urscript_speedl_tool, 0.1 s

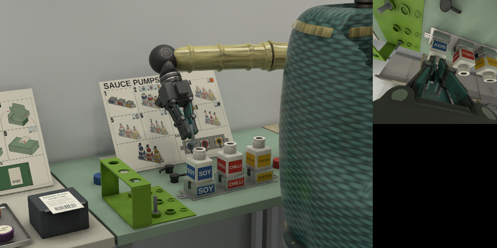R 1 489 1661, 30 79 -53, 87 0 49, 8. Camera 660, 0 27 96, 100 1 0

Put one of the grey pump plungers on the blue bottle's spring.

speedl(in_tool([-0.047, 0.015, 0.034, 0.00, 0.00, 0.00]), a=5)
rq_move(254)
